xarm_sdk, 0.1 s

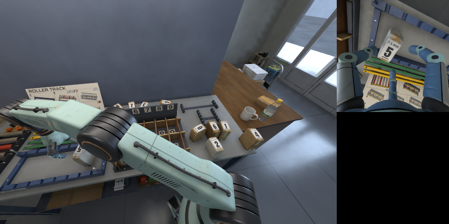R 486 445 1011, -1 -1 -100, 50 87 -2, 79, tips 0 -48 147, 41 24 147, -42 23 147. Base. Head -30 47. Camera 41 170 1528, 58 -34 -74, -51 -86 0
arm.set_servo_cartesian([486.0, 445.2, 1010.6, -179.0, 0.0, 150.2])
arm.set_gripper_position(475)
arm.move_thumb(0.0, -47.5, 146.6)
arm.move_index(41.3, 24.1, 146.7)
arm.move_middle(-41.5, 23.5, 147.0)
base.move(0.0, 0.0, 0.0)
head.move(-30.4, 47.4)

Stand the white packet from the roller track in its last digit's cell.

arm.set_servo_cartesian([485.6, 445.6, 999.1, -179.5, 0.0, 150.2])
arm.set_gripper_position(474)
arm.move_thumb(0.0, -47.1, 146.5)
arm.move_index(40.9, 23.6, 146.6)
arm.move_middle(-41.9, 23.6, 147.0)
base.move(-0.1, 0.1, 0.0)
head.move(-30.4, 47.3)
